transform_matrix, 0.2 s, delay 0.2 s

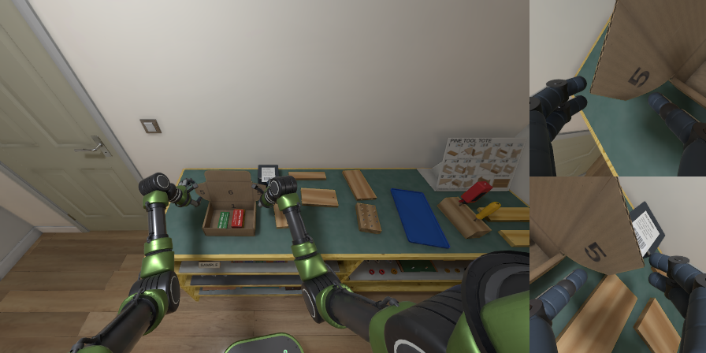R 687 -104 157, 78 -2 -62, 49 -59 64, 66, tips 0 -42 145, 12 41 147, -12 41 147. L 739 225 157, 75 -22 -62, -65 -41 -64, 65, tips 0 42 145, 12 -41 146, -12 -41 147. Base. Camera 116 -11 840, 70 -11 -71, -15 -99 0
right matrix: 0.380 0.493 0.783 0.687 0.805 -0.592 -0.018 -0.104 0.455 0.637 -0.622 0.157; gripper: 0.066; thumb: 0.000 -0.042 0.145; index: 0.012 0.041 0.147; middle: -0.012 0.041 0.147
left matrix: 0.112 -0.654 0.748 0.739 -0.884 -0.409 -0.225 0.225 0.453 -0.636 -0.624 0.157; gripper: 0.065; thumb: 0.000 0.042 0.145; index: 0.012 -0.041 0.146; middle: -0.012 -0.041 0.147
base: 0.000 0.000 0.000

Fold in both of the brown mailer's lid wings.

right matrix: 0.492 0.474 0.730 0.692 0.678 -0.735 0.020 -0.089 0.546 0.484 -0.683 0.164; gripper: 0.056; thumb: 0.000 -0.037 0.145; index: 0.012 0.036 0.147; middle: -0.012 0.036 0.147
left matrix: 0.250 -0.684 0.686 0.740 -0.798 -0.547 -0.254 0.210 0.548 -0.484 -0.682 0.163; gripper: 0.056; thumb: 0.000 0.037 0.145; index: 0.012 -0.036 0.147; middle: -0.012 -0.036 0.147
